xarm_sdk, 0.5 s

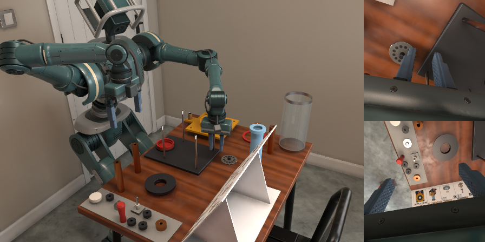R 365 -321 332, 0 0 -100, 0 100 0, 110. L 528 -10 88, 0 0 -100, -97 -25 1, 29. Base. Camera 1029 -1023 818, -48 74 -47, 85 53 -4
right.set_servo_cartesian([365.2, -321.4, 332.1, -180.0, 0.0, 180.0])
right.set_gripper_position(850)
left.set_servo_cartesian([528.3, -9.8, 88.0, 179.7, 0.0, -75.3])
left.set_gripper_position(225)
base.move(0.0, 0.0, 0.0)

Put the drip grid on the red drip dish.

right.set_servo_cartesian([365.2, -321.0, 332.1, -180.0, 0.0, 180.0])
left.set_servo_cartesian([559.0, 49.1, 45.2, 180.4, -0.2, -75.1])
base.move(-0.1, 0.0, 0.0)
